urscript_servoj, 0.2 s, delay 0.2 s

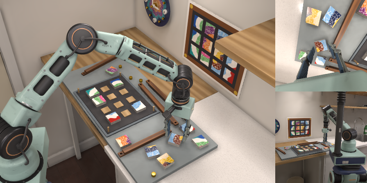R joints -40 51 -44 84 38 61 109, 589 124 63, 0 0 -100, -85 53 0, 57. Torso joints 417. Base. Camera 324 -676 1000, 11 75 -65, 99 -14 0
servoj([-0.6978, 0.8927, -0.7711, 1.4582, 0.6710, 1.0609, 1.9095])
rq_move(150)
set_torso([0.417])
set_base([0.000, 0.000, 0.0000])

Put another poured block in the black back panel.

servoj([-0.6899, 0.9151, -0.7540, 1.4668, 0.6846, 1.0305, 1.9004])
